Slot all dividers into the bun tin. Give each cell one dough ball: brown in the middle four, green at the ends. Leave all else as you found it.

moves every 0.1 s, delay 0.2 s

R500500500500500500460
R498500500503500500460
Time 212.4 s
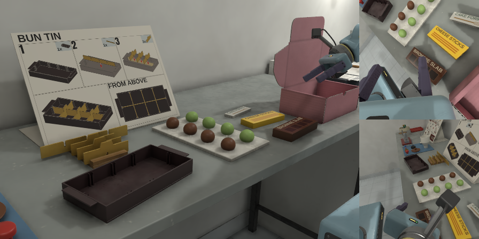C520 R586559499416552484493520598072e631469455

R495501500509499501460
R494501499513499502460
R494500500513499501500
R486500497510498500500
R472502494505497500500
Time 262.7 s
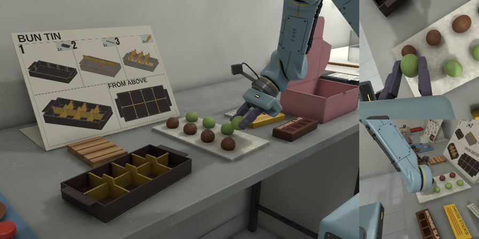C520 R529579460436569467454500589029e565484421

R470497467506484492500
R470498467507484492500
R471498467507485492500
R471498467508484492500
R471498469508484493500e493512473
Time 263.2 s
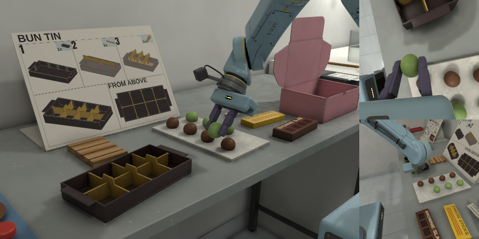C520 R514578443458582461432500573029e564485407

R470499469508485494500e491515474
R469499468509484494500e491515476
R469499468509484495500e491515478
R470499469509484496500e491517480
R470499468510484496500
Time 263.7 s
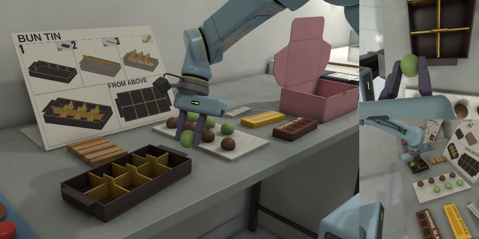C520 R498577425480592465413500549029e560492393

R469499468510484496500
R469500470510485497500
R469500470510485498500
R468500469510484499500
R468500470510484499500
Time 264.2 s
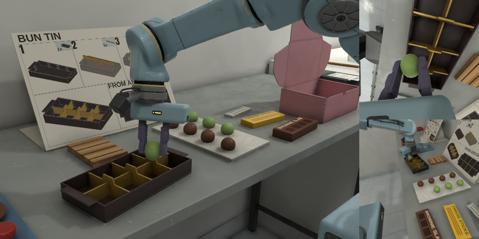C520 R480577406497598481402500518029e553505382

R469502472510485500500
R474503476509488501500e486527492
R480504481507490501500
R487504487504493500500
R493504494502497500500
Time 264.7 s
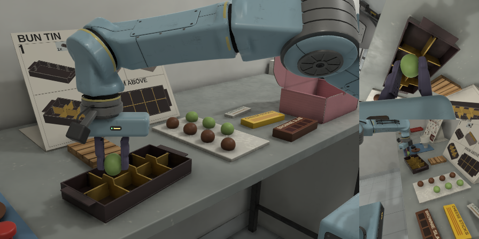C520 R466578393500600497400500494029e546516379

R497502498
hold
hold
hold
R500504499500499500500
R501509499
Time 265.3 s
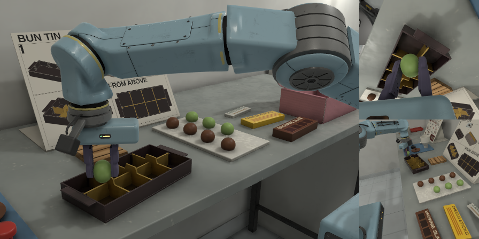C520 R463579390500600500401500490029e544521378

R501515499500499500500
R501518499
R501520499
R501518500
R500514501
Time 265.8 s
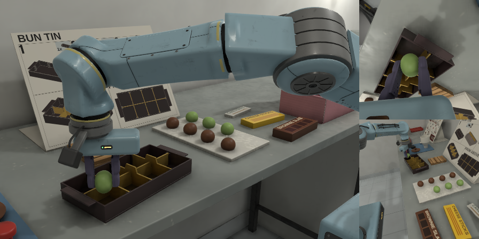C520 R464586389500600500401500488029e544524377

R500510500500500500505
hold
R500501500
hold
hold
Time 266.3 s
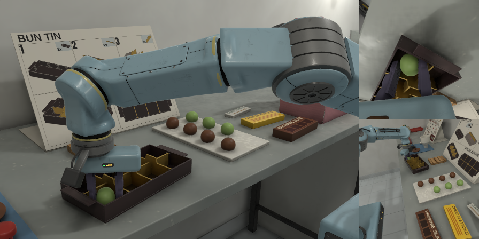C520 R464591390500600500401500488034e543525376

hold
R500495500
R500489500
R500480500
R500475501
R502474502499501500500
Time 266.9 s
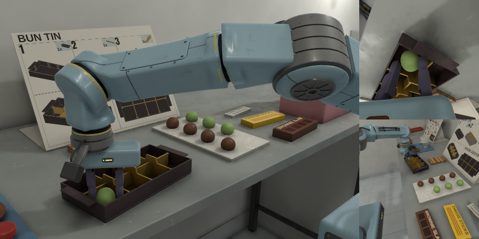C520 R464588389500600500401500488034e543524376

R505477505497502500500
R512485512495504500500
R519494520492506499513e510480504
R527498528489509499500
R533499534487511500500
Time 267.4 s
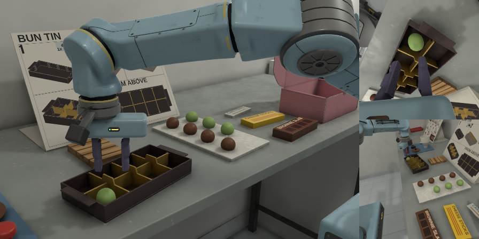C520 R468577393500600494400499493034e546516379

R536499537486512500500
R536500537485512501500
R535500537485512502500e511477525
R535500537486512502500
R534501538486513502500
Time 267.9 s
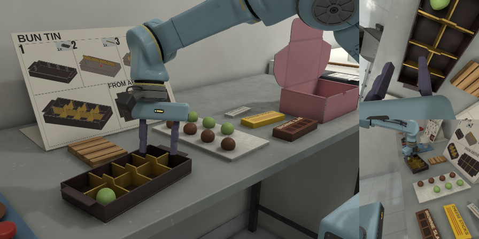C520 R485577413495595469401499514047e553501388

R534501538486513503500
R534502537486512504500
R534502537486512505500e505489537
R533502539487512506500
R533503539487512506500
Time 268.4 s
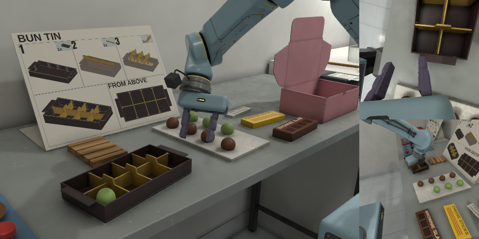C520 R504577434479583449407500538047e558491406

R533503539487512507500
R532504538488512507500
R527504531490510506500
R519505523492508505500e502506530
R512505515495505504500
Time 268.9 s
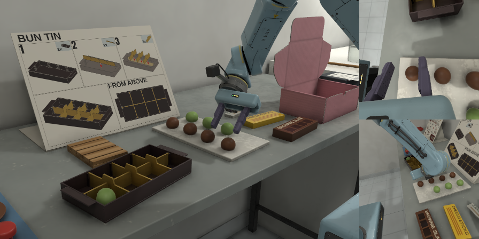C520 R522579455456565438419500558047e562488429

R506504508497503502500
hold
hold
R500500500
hold
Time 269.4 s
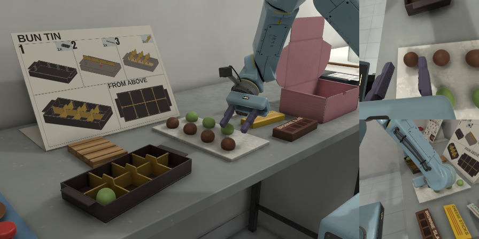C520 R526581461448559437423500564047e563490439

R500501500
R499504498
R497509496
R496514493
R496517492
R496516492
R498513493
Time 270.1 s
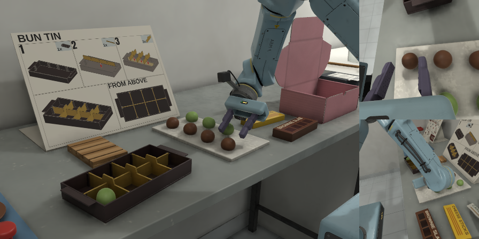C520 R525584459449559437423500564047e560492439

R499508496
R499504498
hold
hold
R500500500500500500482
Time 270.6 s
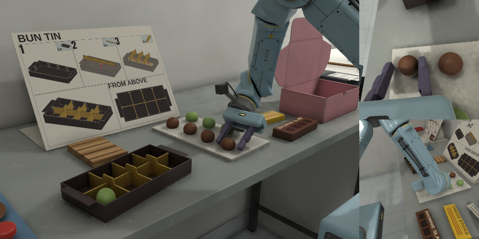C520 R524590456449559438423500564047e557495439

hold
hold
hold
hold
hold
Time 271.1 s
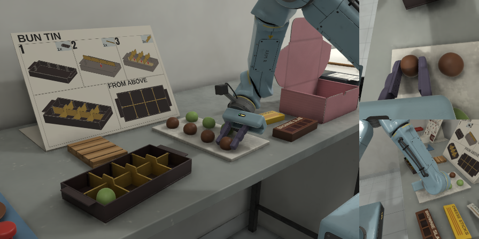C520 R524591456449559438423500564030e557495439

R500497500
R500492500
R499485498501499500500
R496480495502498499500
R491479489505496497500e507487475
R485482483507493495500
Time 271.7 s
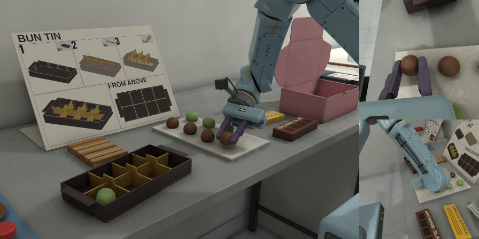C520 R523586456449559438422500563029e559493437

R480488476509490493500
R476494473511489493500
R474497471513488493500
R473497470513487493500
R473498471513488494500e494508463
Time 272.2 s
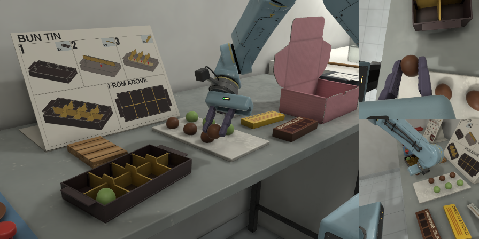C520 R513579444467574442413499549029e561488421

R473499471514488494500e493510463
R473499470514487495500e494511465
R473499472514488496500
R472499471514488497500
R472499471514488497500
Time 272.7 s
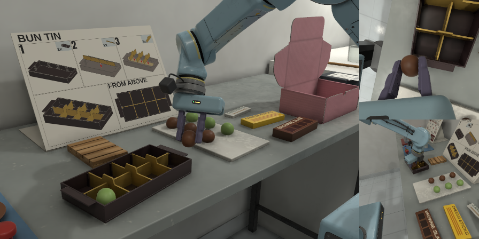C520 R499578427488590457404500527029e557492402

R472500473515488498500
R471501472515487499500
R472501472514488499500e492522474
R473501473514488500500e491524476
R477503477512490501500
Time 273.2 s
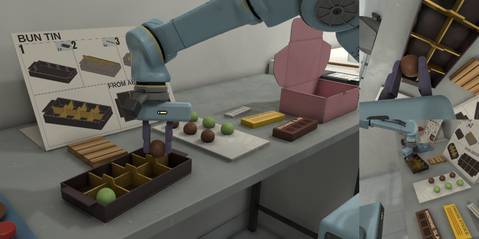C520 R482578410500599485400500501029e553504384

R481504482509492501500
R488505489506495501500
R494504494
R497502498501499500500
hold
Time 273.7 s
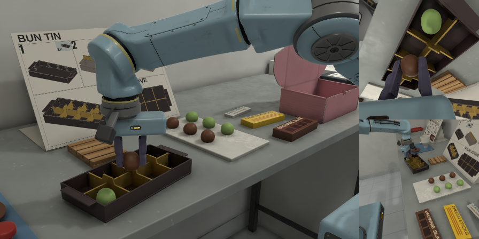C520 R474580401500600500401500488029e550512377

hold
hold
R500504500
R500509500
R499514500
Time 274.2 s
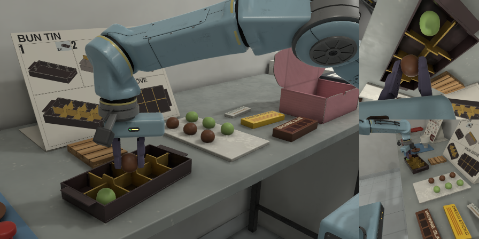C520 R473580401500600500401500488029e549512378

R499518500
R500519500
R500516500
R500511499
R500506500500500500505
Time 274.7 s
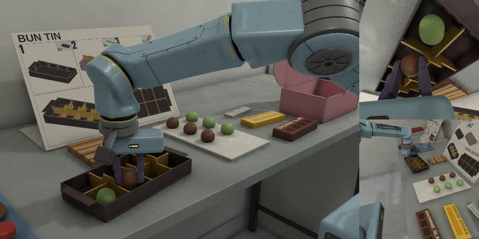C520 R473590401500600500401500488029e548516377

hold
R500501500
hold
hold
hold
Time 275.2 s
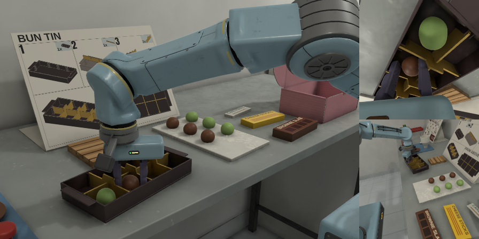C520 R473591401500600500401500488034e547517376

R500496500
R500491500
R500481500
R500475500
R500473501e505490502
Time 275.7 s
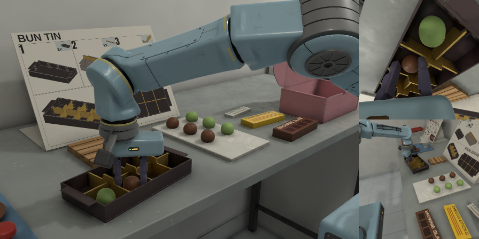C520 R473588401500600500401500488034e548516377

R501477502499498500500e504491503
R503486503498494500500
R505494506497490500513
R508497508496487499500
R510499509495484498500
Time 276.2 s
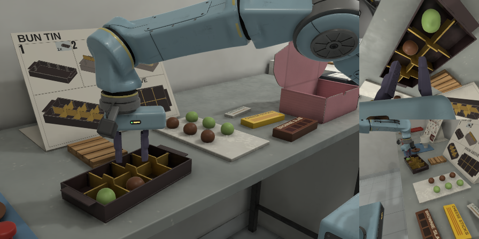C520 R474577402500600498402500482034e550510379

R511499510495482498500
R511500510495482498500
R512499511495482497500
R512500512495482497500
R511500511495481497500
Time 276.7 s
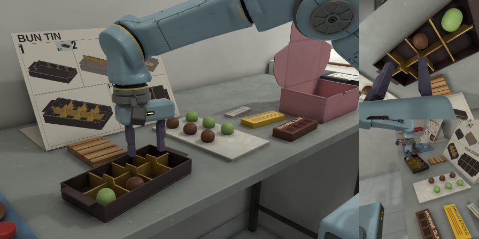C520 R480576408506599489414500449047e551503389

R511500511496481496500
R512499511496482496500
R512499511496482496500
R512500511496482495500
R511500512497482495500e497501510
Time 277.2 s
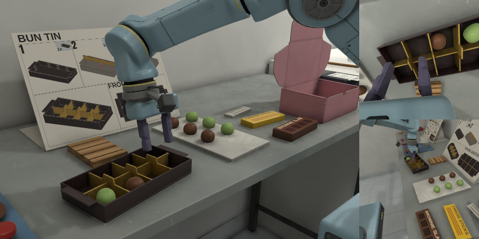C520 R486576414516598485434499425047e551500396

R512500512497482495500
R512500512498482495500
R512500513498482494500
R512500512498482494500
R512501512499482494500
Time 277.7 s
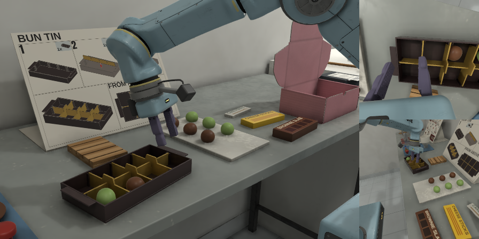C520 R492576420530595488463500407047e550500402

R512500513499482495500
R511500513499482494500
R511500513500482494500
R511501513500482494500
R512500513500482494500
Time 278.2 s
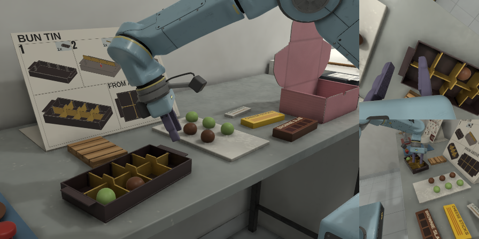C520 R499576427542591499497500400047e550500406

R511500514501482494500e502498496
R511501513502481495500
R511501513502482495500
R511500514502482495500
R510500514502481495500
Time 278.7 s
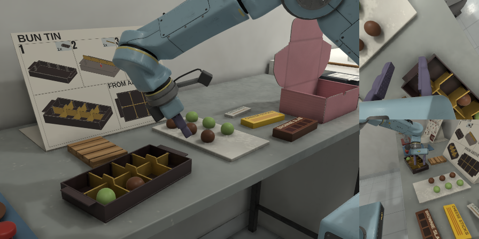C520 R505577435549586516532500405047e551498406

R510501513503481495500
R510501513504482495500
R510501514504482495500
R509501514503482496500
R509501513504482496500
